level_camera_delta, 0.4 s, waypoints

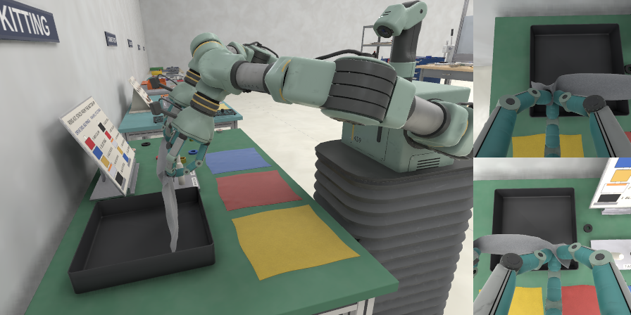R -186 220 731, -49 87 -12, 22 25 94, 2, tips 0 -7 145, 15 7 143, 2 3 144. L -153 256 588, -49 86 -12, -62 -25 74, 1, tips 0 9 145, 9 -5 143, -7 -3 144. Base. Camera 481, -2 37 93, 100 5 0

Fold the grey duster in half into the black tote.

R486513508500500502499t500513492i488495493m514488487 L486513508500500502499t500488493i488506493m515508490 B500500500
